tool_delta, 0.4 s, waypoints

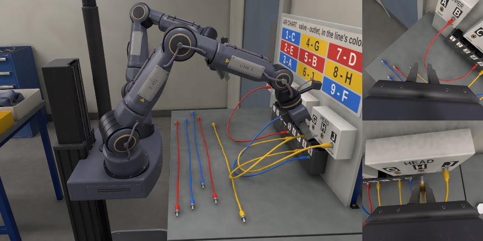R 394 435 852, 50 87 1, 1 0 -100, 14. L 191 370 1337, 38 86 33, 65 0 -76, 24. Base. Camera 639, -1 40 92, 100 3 0

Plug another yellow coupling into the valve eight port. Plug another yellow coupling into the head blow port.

R501500503500500500486 L503494499500500500500 B500500500
